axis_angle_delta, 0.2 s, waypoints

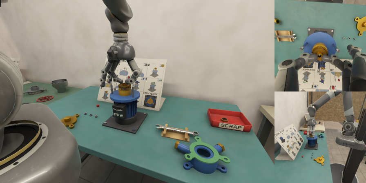R 467 159 194, 1 -1 -100, -38 92 -1, 11, tips 0 -20 159, 30 94 176, 0 15 160, -30 95 176. Camera 104 -285 371, 66 66 -36, 70 -71 -2

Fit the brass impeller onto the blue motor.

position: 0.0 0.0 -0.7; rotation: 0.48 -0.87 0.07 0.1; gripper: 0.0; thumb: 0.0 1.7 -1.1; index: 0.0 0.0 0.0; middle: 0.0 -2.5 -1.7; ring: 0.0 0.1 -0.1
